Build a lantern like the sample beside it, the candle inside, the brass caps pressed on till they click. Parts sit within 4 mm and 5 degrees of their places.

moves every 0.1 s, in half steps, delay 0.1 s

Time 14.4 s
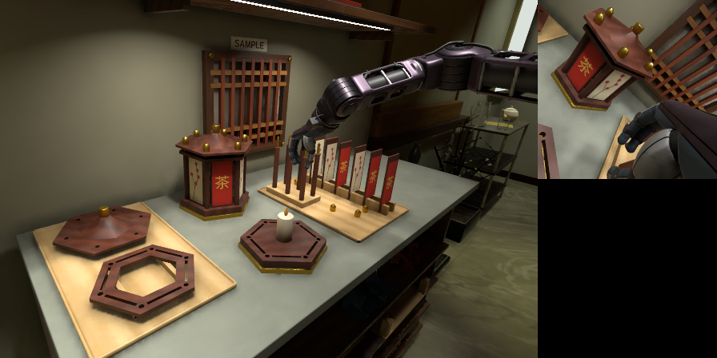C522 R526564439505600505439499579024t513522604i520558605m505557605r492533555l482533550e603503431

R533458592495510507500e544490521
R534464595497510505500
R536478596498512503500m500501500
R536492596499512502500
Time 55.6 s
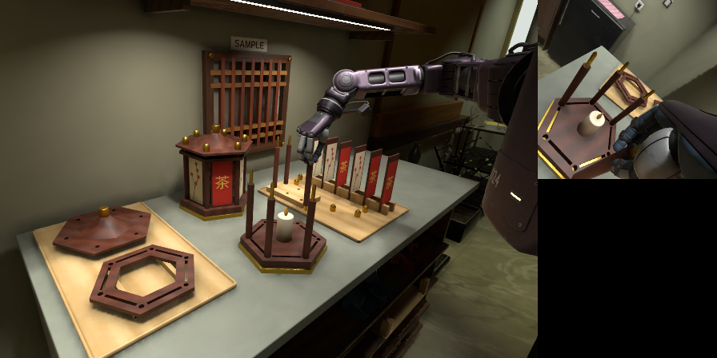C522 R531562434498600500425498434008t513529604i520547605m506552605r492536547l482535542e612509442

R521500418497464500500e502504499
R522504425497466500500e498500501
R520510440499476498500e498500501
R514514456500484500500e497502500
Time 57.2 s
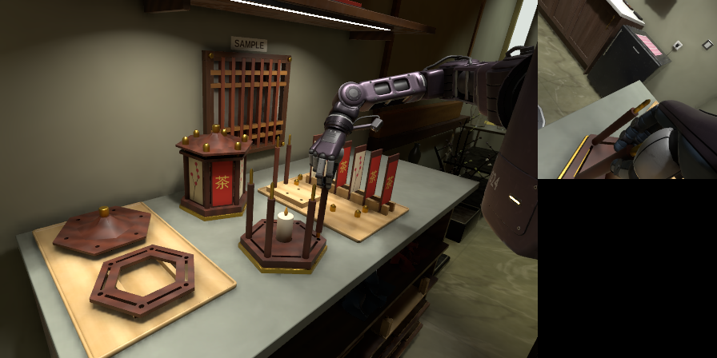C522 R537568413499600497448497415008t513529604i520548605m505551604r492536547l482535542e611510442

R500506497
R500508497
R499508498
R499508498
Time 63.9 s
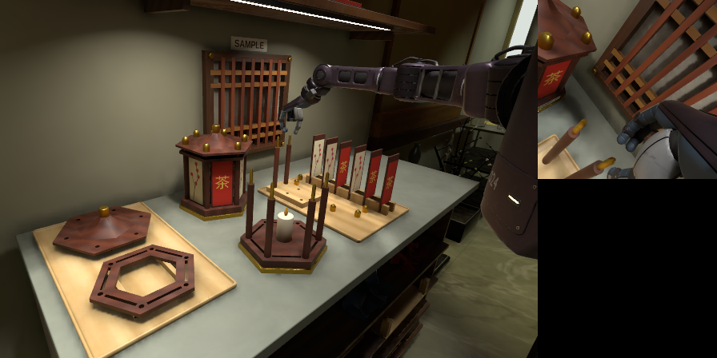C522 R521560503500600500415500553026t512521604i520558605m506558605r492534555l482533550e587514443

R500534494
R499542496t501501500i499499500
R499546496t501506499i499496499m499498499r500500499l500500499
R502544496t500505500i500494500m500496500r499500500l500499500
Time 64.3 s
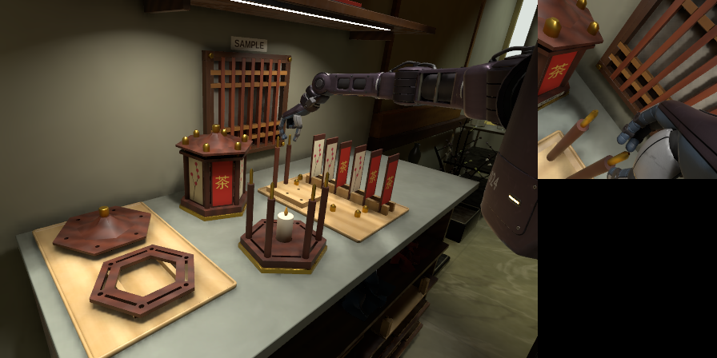C522 R521567502500600500415500552025t512521604i520558605m506558605r492534555l482533550e587516443

R502532496l500499500
R500520497t500502501i500496501m500497501r500500501
R500510497t500503500i500495500m500496500
Rt500504500i500494500m500495500l500501500
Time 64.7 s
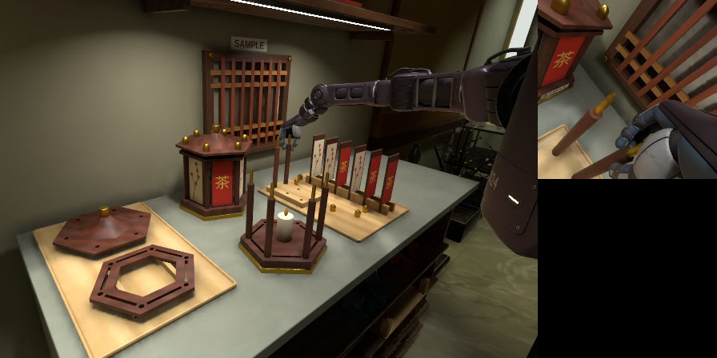C522 R521575502500600500415500552016t513525604i520553606m506555605r491533555l482532550e585519443

R502498496t500505500i500493500m500495500
Rt500501500i500498499m500499500
Rt501507498i499497498m500498499r500500499
Rt501513495i498495497m499496497r500500497l500500498
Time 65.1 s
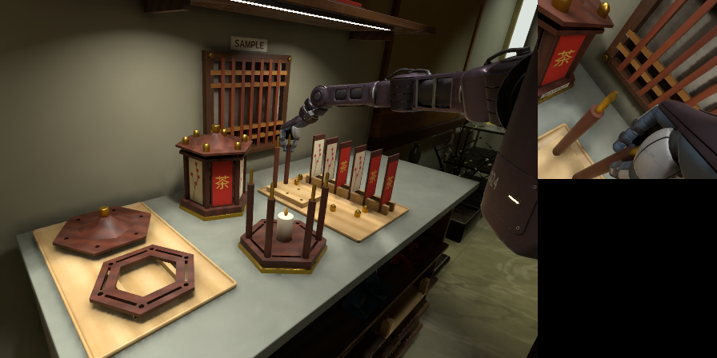C522 R521575502500600500415500552011t512527605i520548606m506551606r492534556l482533550e585519443

Rt502516494i498493498m499494497l501500498
Ri499493498m499493497
R502496496i499492497m500492497r500500498l501500498
Rr500500498
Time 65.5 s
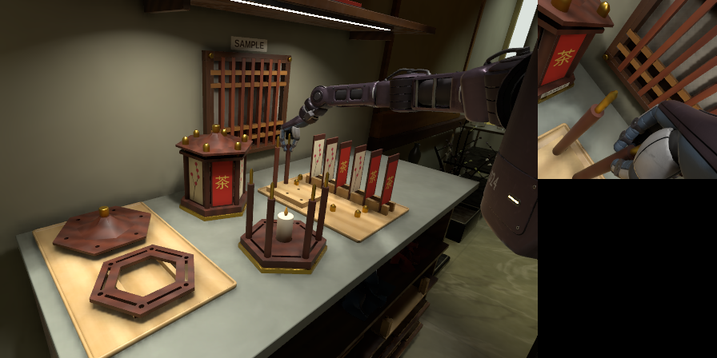C522 R521575502500600500415500552008t513529604i520548606m505552605r492534553l482533548e585519443

R502496496t501513496r500500498l500500498
hold
Ri498494498r500500498l500500498
hold
R500490497
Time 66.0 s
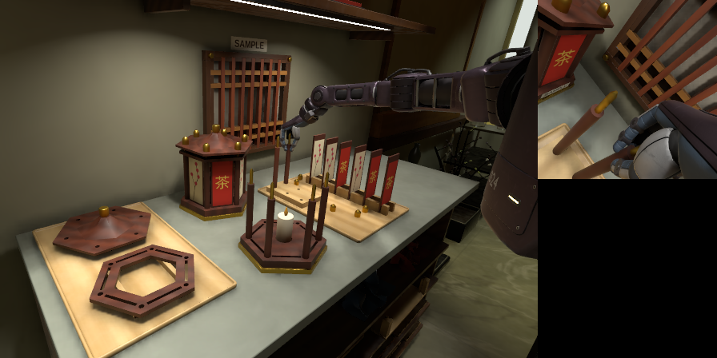C522 R521575502500600500415500552007t513529604i520547605m505551605r492533551l482533546e586519443

R500480497r500501498l500501498
R502470496
R502466493
R508466485500496500500
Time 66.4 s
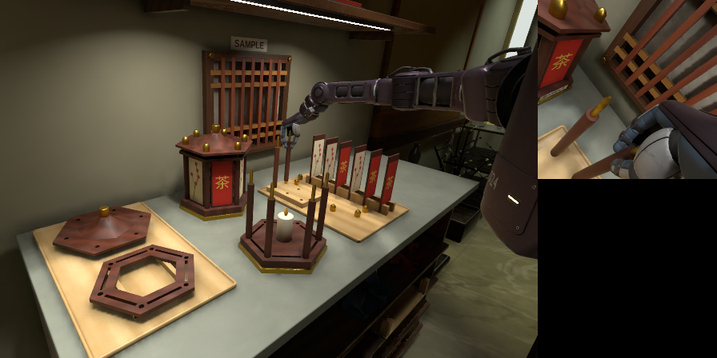C522 R521572502500600500415500553007t513529604i520547605m505551605r492534548l482534544e586518443

R519464470500492500500r499501499l500501499
R522468446500488500500
R518472423500484503500
R502480405500480503500
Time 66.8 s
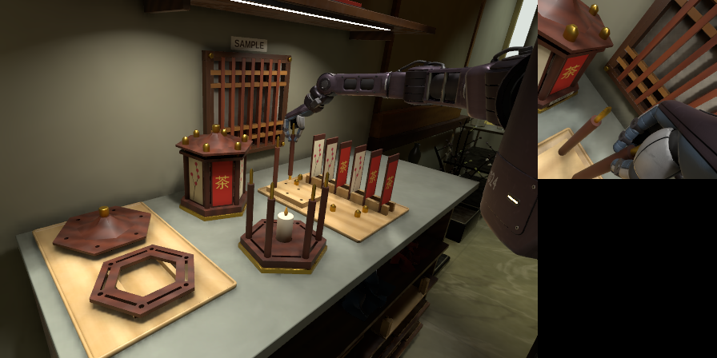C522 R524565496500600500412500548007t513529604i520547605m505551605r491535547l482535543e596514444

R485486397500478500500
R471492393500478500500
R465498395498478501500
R464500394498478501500
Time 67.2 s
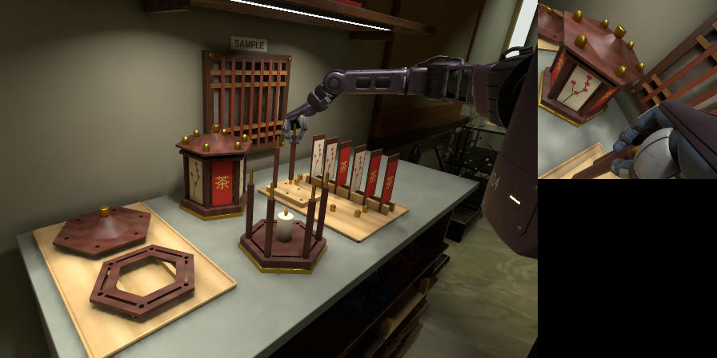C522 R521562476499600501406499534007t513529604i520547605m505551605r491535547l482535542e605511443

R464500394498478501500
R462500395498480501500
R462500395500480500500
R463502400500480500500e467504505
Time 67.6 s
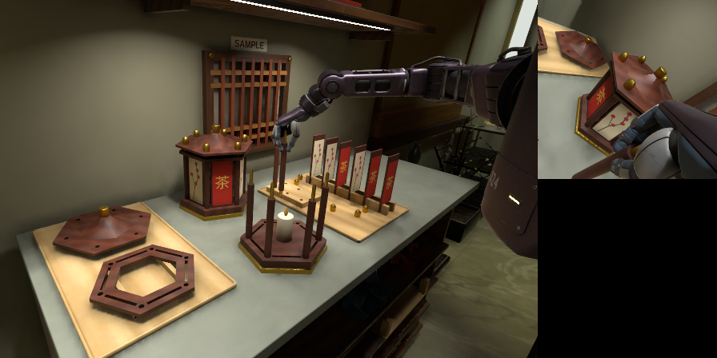C522 R513562454498600501402498520007t513529604i520547605m505551605r491535547l482535542e603512443

R464504404498480501500
R470506420498484501500
R479512439500488500500
R487516464500492500500t500513495m500491496r500501500
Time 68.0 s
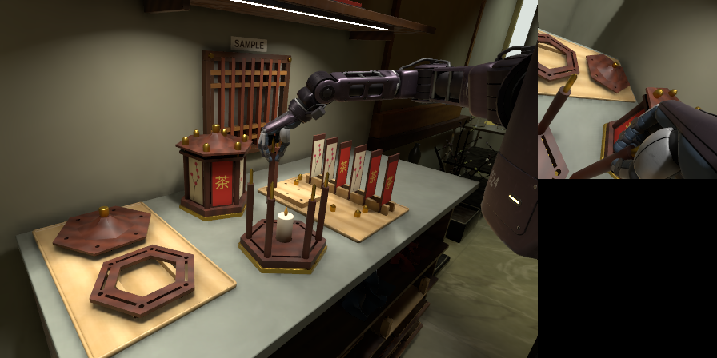C522 R506563435497600500400497506007t513529604i520547605m505551605r491535547l482535542e596514444

R496520483
R500516494
hold
hold
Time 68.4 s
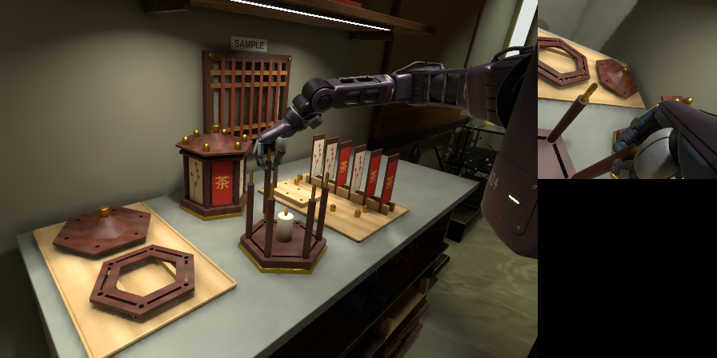C522 R504567430497600500400497502007t512529604i520547605m505551605r491536547l482535542e594515444

hold
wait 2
R500500500
hold
hold
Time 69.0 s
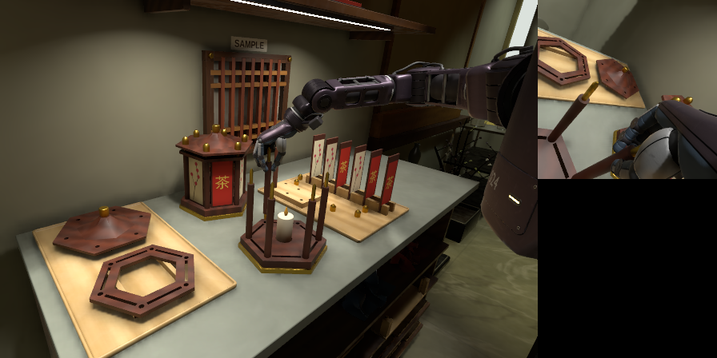C522 R504567430497600500400497503007t512529604i520547605m505551605r491536547l482535542e594515444

hold
R502500496501500502500
R502504493504500502500
R503506492504500502500
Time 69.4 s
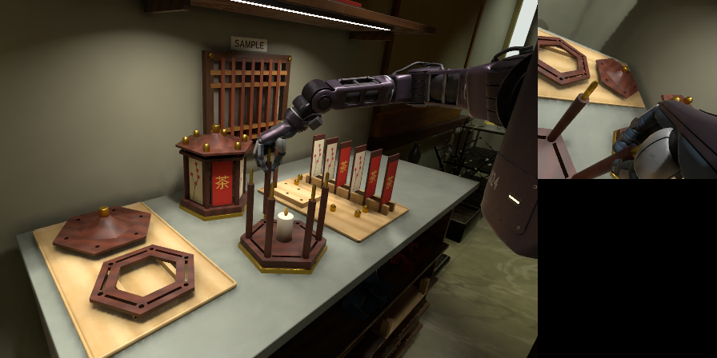C522 R504567430497600500400497503007t512529604i520547605m505551605r491536547l482535542e594515444

R503504492504500502500
hold
hold
hold
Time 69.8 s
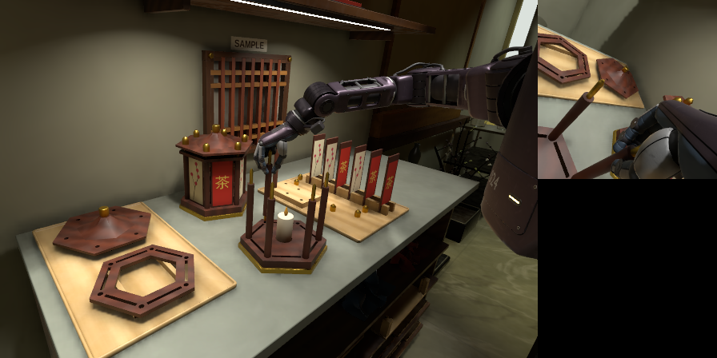C522 R505568429496600503400496502007t512529604i520547605m505551605r491536547l482535542e594516444

R502500499
R502502499
R502504499
R502504499
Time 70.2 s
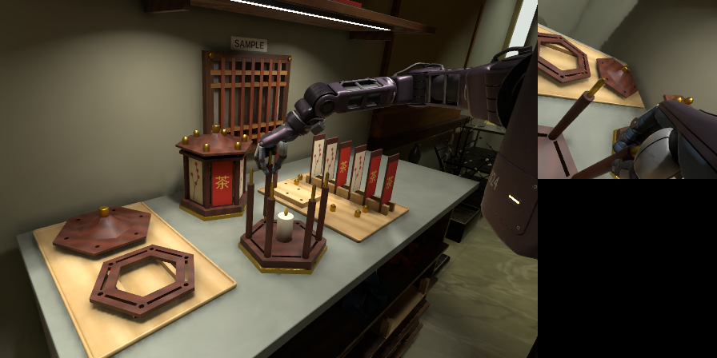C522 R505569430496600503400496503007t512529604i520547605m505551605r491536547l482535542e594516444

R500506497
R500508497
R500508497
R500508497
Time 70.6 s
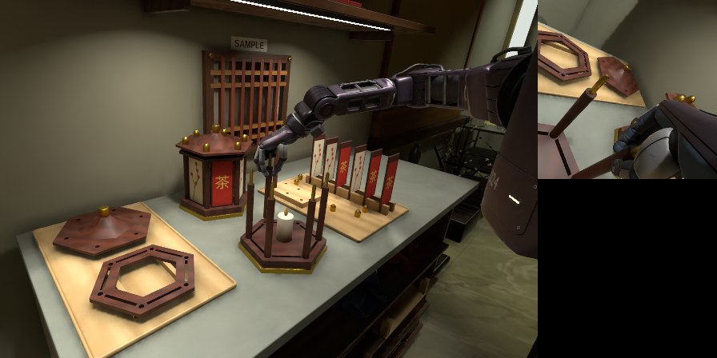C522 R505570430496600503400496503007t512529604i520547605m505551605r491536547l482535542e594516443

R500508497
R500508497
R500508497
R500510497
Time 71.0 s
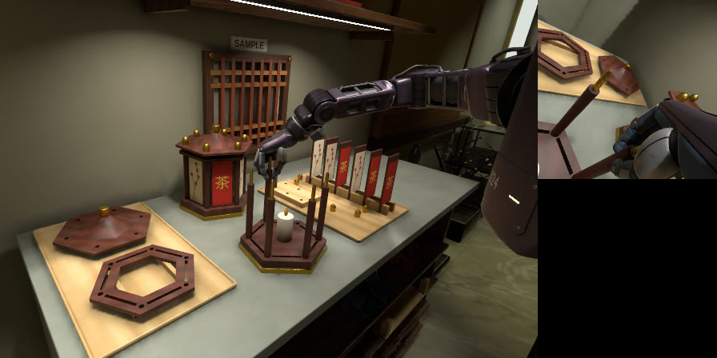C522 R505572430496600503400496503007t512529604i520547605m505551605r491536547l482535542e594517443

R500510497
R500508497
R500504497
R500498497
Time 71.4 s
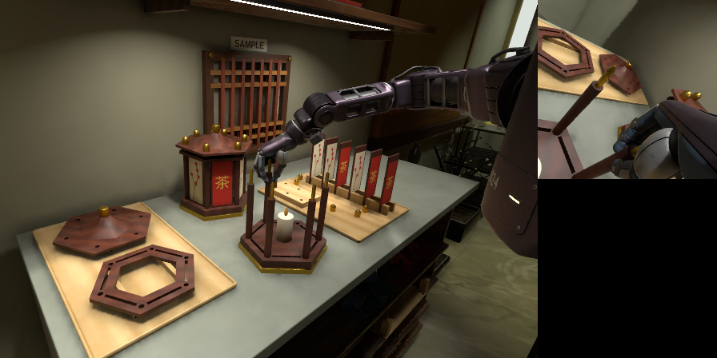C522 R505574430496600503400496503007t512529604i520547605m505551605r491536547l482535542e594517443

hold
hold
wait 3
Rt501509497i499496499m500493497
Rt500503499i500499499m500498499
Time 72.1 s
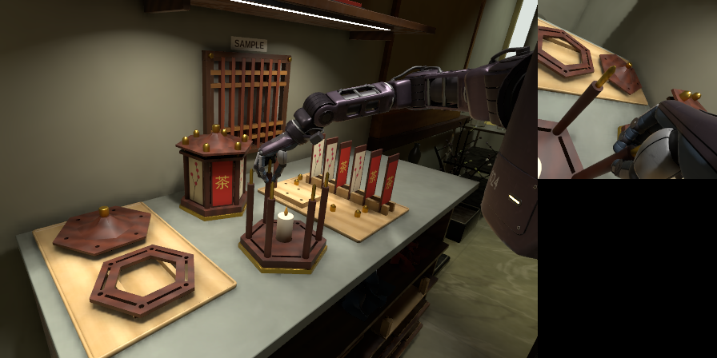C522 R505574430496600503400496503007t512529604i520547605m505551605r491536547l482535542e594517443

Rt500499500i500501500m500501500
Rt500497500i500504500m500504500
Rt500495500i500507500m500505500
Rt500492500i500511500m500507500r500499504l500499501
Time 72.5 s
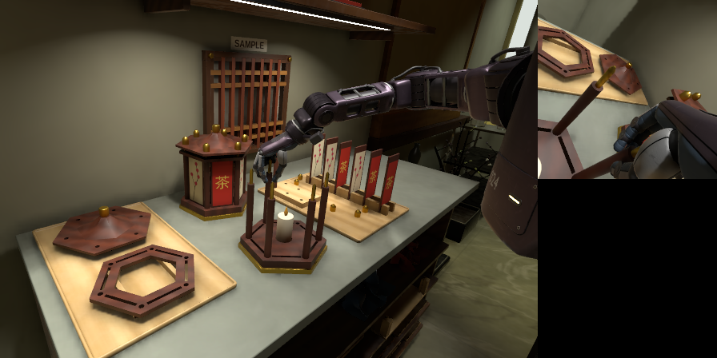C522 R505574430496600503400496503013t512527604i520549605m505554605r491536547l482535542e594517443

Rt501495500i500508500m500503500r500499503l500498504
Rr500499506l500499503
R500496497i500501500m500499500r500499504l501499505
R500482497r500499504
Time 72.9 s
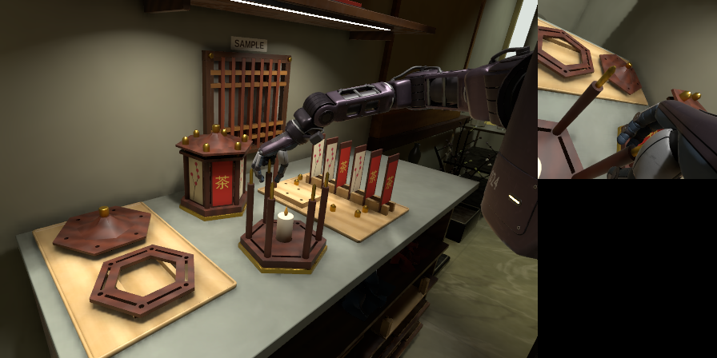C522 R505574430496600503400496503025t513521604i520558605m505558605r491534552l481534546e594517443

R500464497r500500502l501499503
R502444499r500500502
R502432499t500499500m500501500l500500501
R500438503l500500501
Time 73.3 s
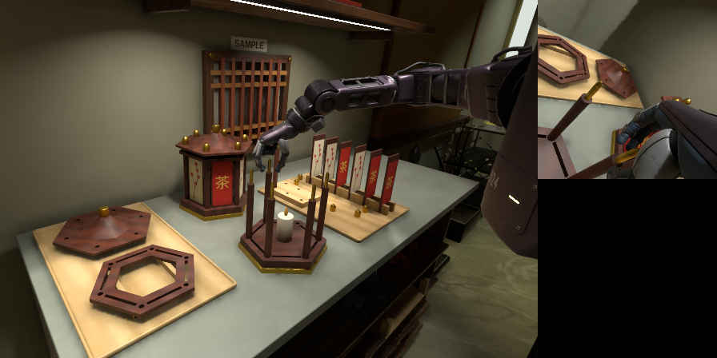C522 R505565430496600503400496503025t513521604i520558605m505558605r492534555l482532549e595515444

R499456511500504500500
R500472534500508500500
R500480558500514500500
R503486585499520498500
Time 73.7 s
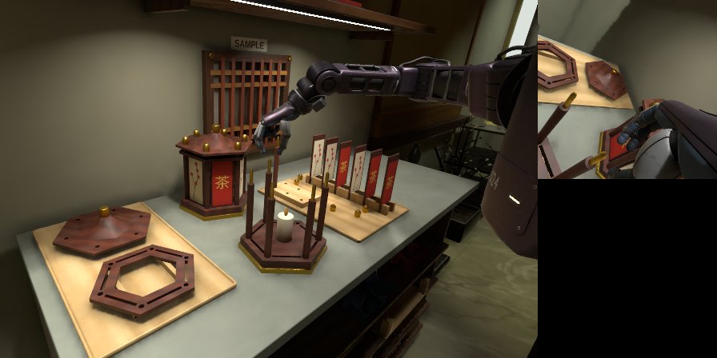C522 R505556435496600503400496507026t513520604i520558605m505559605r492534556l482533550e596513444

R506492601500524497500
R507494608500526497500
R507496608499528498500
R508498610499528498500
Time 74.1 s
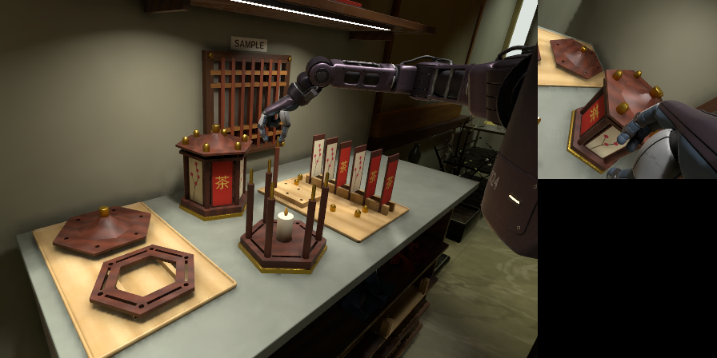C522 R506555457498600502403498524026t513520604i520558605m505559605r492534556l482533550e597512444

R509500608500528500500
R509502608502526499500
R511506604500526497500e465498499
R511512586499522498500e462500499
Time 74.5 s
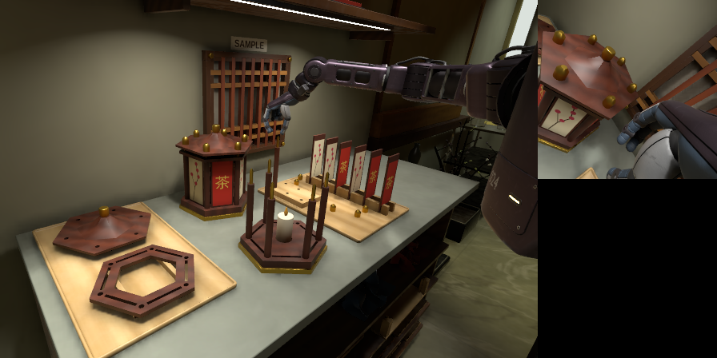C522 R509555480500600501409499542026t513520604i520558605m505559605r492534556l482533550e592513444

R510516566500518500500
R507520539
R503518516503504500500
R503510503
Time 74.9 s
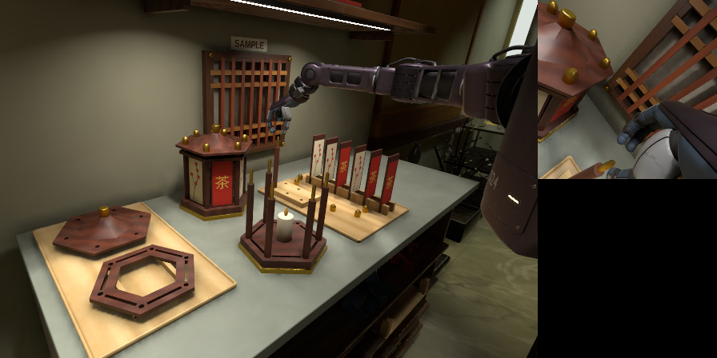C522 R511559493500600500414500552026t513520604i520558605m505559605r492534556l482533550e586514443

hold
hold
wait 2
R499510496
R500522494
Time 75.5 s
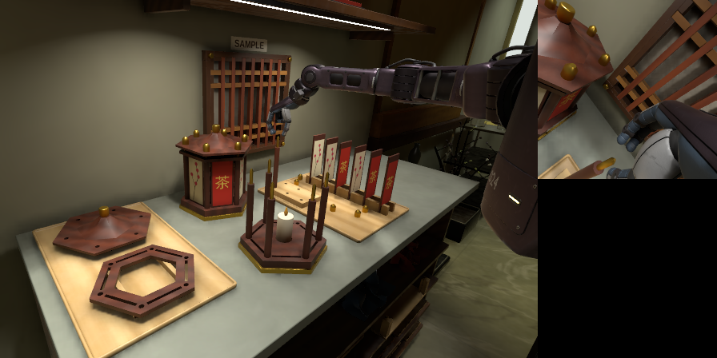C522 R511560493500600501415500552026t513520604i520558605m505559605r492534556l482533550e586515443

R500534494
R500540497498500501500
R500546497t500504499i499498499m500498499r500500499
R500544497t500504500i500495500m500495500r500500499
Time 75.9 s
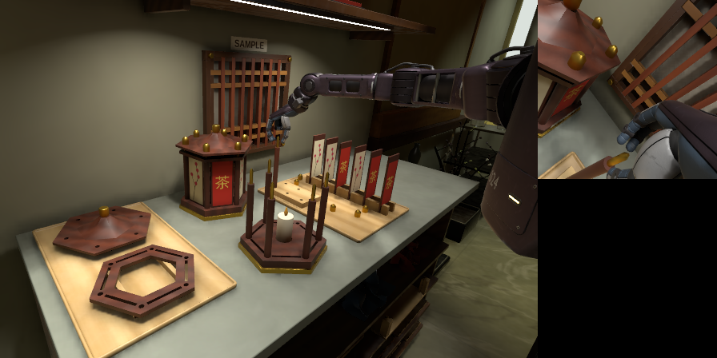C522 R511567493500600500415500552026t513520604i520558605m505559605r492534556l482533550e585517443

R500534497i500496500r501500500
R502524496t500502501i500497501m500496501r500500501
R502512496t500503500i500496500m500495500
Rt500503500i500495500m500495500
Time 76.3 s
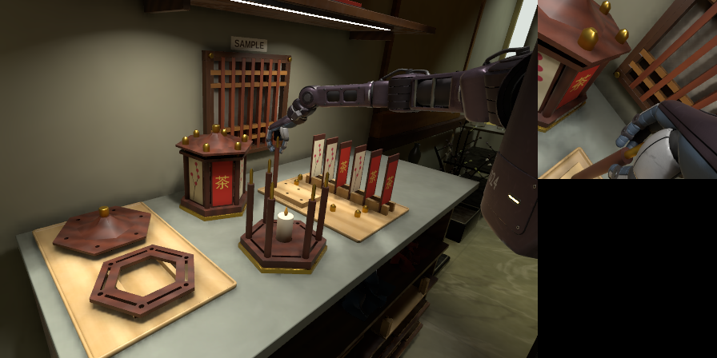C522 R511575493500600500415500552018t513524604i520554605m505554605r492534555l482533550e584520442

R500498497t500504500i500494500m500494500
Rt500504500i500495500m500495500
Rt500501500i500499500m500499500
Rt500507498i499497499m500498498r500500499
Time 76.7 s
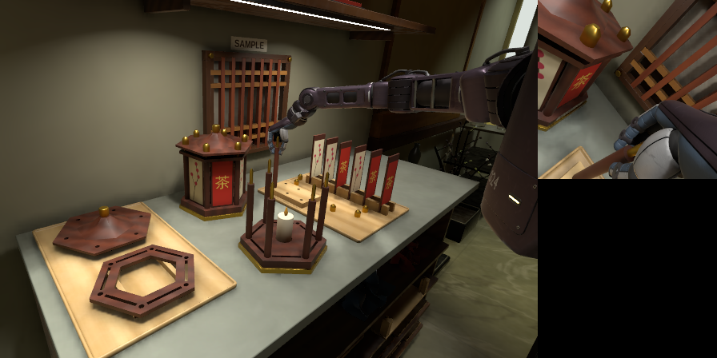C522 R511575493500600500415500552011t513525605i520549606m505549606r492534556l482533550e584520442

R500498497t501513496i498495498m500495497r500500497l500500498
R500488497t502515495i498493497m499493496l501500498
R500478497
R502470496t502515495i499491497m499492497r500500498l501500498
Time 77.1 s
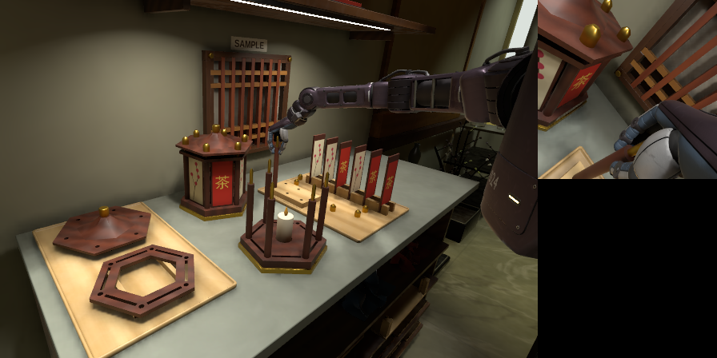C522 R510575493500600500415500552009t513527604i520549606m505549605r492534554l482533548e584520442

R502468493r500500498
R506470479t501514495r500500498l500500498
R511474461
R516478436r500500498l500500498
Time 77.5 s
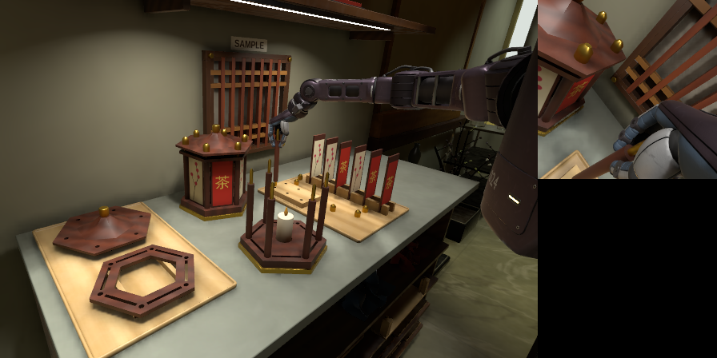C522 R511569491500600500415500552008t513527604i521548605m504548605r492534552l483533546e587517443

R520482414
R525486401
R526488398r500501498l500501499
R524490397498500501500
